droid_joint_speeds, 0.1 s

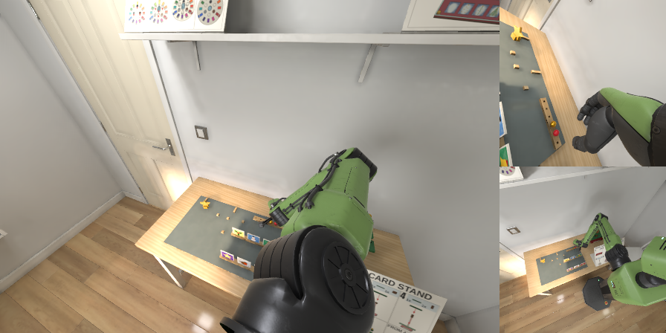R joints -61 79 107 -58 113, 222 -566 200, -16 -24 -96, 65 -76 8, 30, tips 15 24 125, 24 69 125, 6 70 126, -10 40 66. Torso joints 915. Base. Head -60 39. Camera 92 -75 902, 39 -68 -63, -87 -49 0

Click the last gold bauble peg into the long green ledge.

[-0.03, 0.02, 0.00, 0.01, 0.04, 0.68, 0.000, 0.000, 0.000, 0.000, 0.000, 0.000, 0.000, 0.000, 0.000, 0.000, 0.000, 0.000, 0.000, 0.000, 0.000, 0.00, 0.00, 0.00]
